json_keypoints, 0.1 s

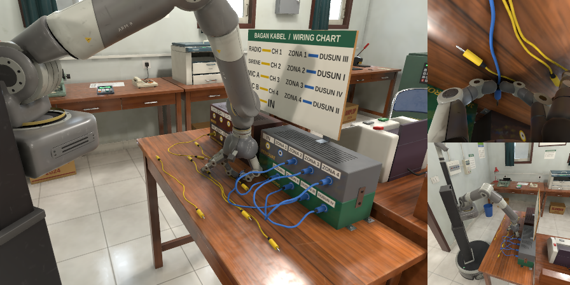R 512 -340 5, 14 6 -99, 6 100 7, 4, tips 0 -16 158, 30 125 157, 0 11 160, -30 125 157. Base. Camera -349 -600 494, 86 36 -37, 39 -92 0
{"arm": {"points": [494.7, -346.6, 123.1, 511.3, -351.6, 3.7, 512.8, -327.5, 5.4], "thumb": [0.0, -16.0, 157.6], "index": [30.3, 124.6, 157.1], "middle": [0.0, 11.4, 160.4], "ring": [-30.3, 124.5, 156.9]}, "base": [0.0, 0.0, 0.000]}

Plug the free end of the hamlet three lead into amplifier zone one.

{"arm": {"points": [494.7, -346.4, 122.1, 511.4, -350.4, 2.8, 512.8, -327.7, 4.4], "thumb": [0.0, -15.0, 157.9], "index": [30.3, 123.8, 158.2], "middle": [0.0, 8.0, 158.9], "ring": [-30.3, 123.8, 158.1]}}
